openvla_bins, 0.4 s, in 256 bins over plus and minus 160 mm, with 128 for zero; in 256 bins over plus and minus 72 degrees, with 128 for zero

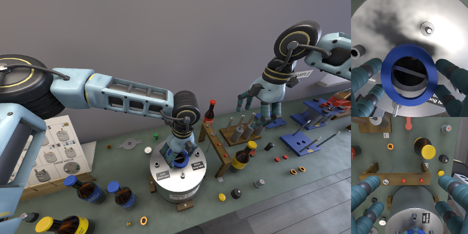R 257 -6 420, 0 70 71, 26 69 -68, 67, tips 19 -42 131, 19 42 131, -19 41 131, -19 -42 131. L 10 140 453, -6 73 68, 83 -34 44, 61, tips 18 38 131, 19 -40 131, -19 -39 131, -19 40 131. Base. Head 0 45. Camera 1367, 0 -70 -71

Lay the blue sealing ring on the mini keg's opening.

128 128 128 128 128 128 154 128 128 128 128 128 128 128 128 128 128 128 128 128 133 133 129 129 127 136 128 128 128 128 128 128 128 128 128 128 128 128 128 128 128 128 128
